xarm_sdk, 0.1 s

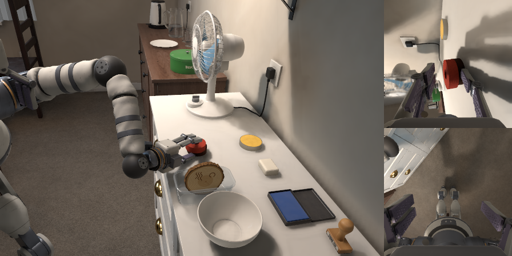R 343 4 1091, 0 0 -100, 0 -100 0, 120. L 510 449 843, 15 96 -24, -3 -24 -97, 52. Camera 889 -194 1371, -44 73 -52, 84 54 5
right.set_servo_cartesian([343.4, 4.2, 1090.7, -179.9, 0.1, -0.1])
right.set_gripper_position(850)
left.set_servo_cartesian([509.7, 449.4, 842.6, -103.8, -0.5, -8.7])
left.set_gripper_position(368)

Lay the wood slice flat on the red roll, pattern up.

right.set_servo_cartesian([343.2, 4.2, 1090.9, -179.9, 0.1, -0.1])
left.set_servo_cartesian([509.5, 449.2, 843.2, -104.0, -0.6, -8.7])
left.set_gripper_position(408)
